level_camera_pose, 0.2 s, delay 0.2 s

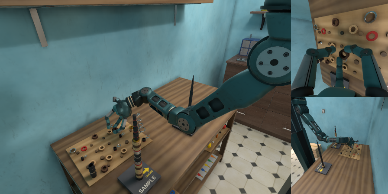R -184 533 634, -51 83 -22, 83 54 12, 28, tips 0 -20 151, 20 12 151, -21 12 152. Base. Camera 625, -2 49 87, 100 3 0
R454633408449583478583554512028t500500500i500500500m500500500 B500500500

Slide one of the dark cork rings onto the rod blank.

R470618413447583483584554505014i496498498m505497498
